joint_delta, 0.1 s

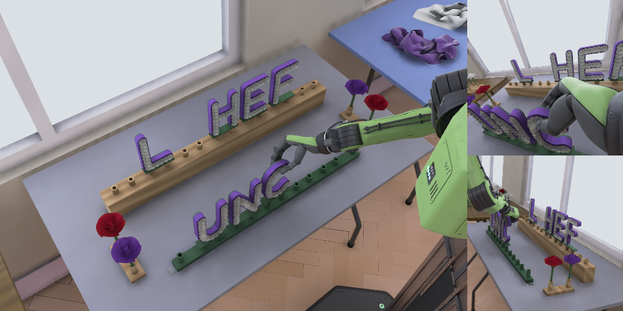R joints -31 36 115 -27 97, 407 -282 980, 53 51 -68, 70 -71 1, 24, tips 15 25 124, 21 63 126, 4 63 126, -13 62 121. Torso joints 883. Base. Camera 444 536 2055, 7 -61 -79, -99 -13 1

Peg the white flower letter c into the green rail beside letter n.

R501492491505493485t501538484i499477490m501491496r501493498 B500500500
